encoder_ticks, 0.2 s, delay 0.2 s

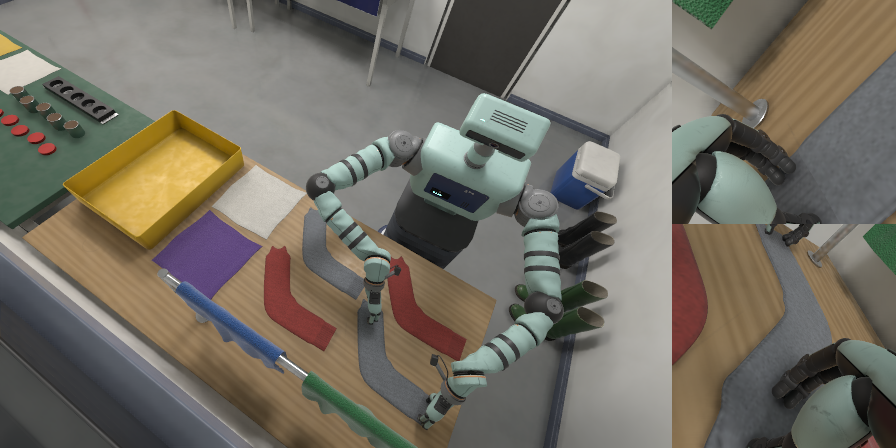R joints 86 53 -83 107 65 -63 79, 548 -73 816, 0 0 -100, 89 45 0, 36, tips 13 15 105, 18 63 105, 4 64 105. L joints 84 41 -70 57 77 -59 53, 729 182 818, 0 0 -100, -100 8 0, 36, tips 13 -15 104, 18 -63 105, 4 -64 105. Torso joints 175. Base. Camera 904 -133 1832, -50 -17 -85, -46 88 10
3024,2648,1108,3271,2787,1333,2948,36,13,15,105,18,63,105,4,64,105,3000,2512,1250,2697,2929,1381,2653,36,13,-15,104,18,-63,105,4,-64,105,175,0,0,2048

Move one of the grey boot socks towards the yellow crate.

3017,2645,1107,3267,2779,1336,2948,25,13,24,103,18,57,104,4,61,105,2998,2511,1250,2696,2927,1383,2653,27,13,-24,103,18,-58,105,4,-60,105,175,0,0,2048
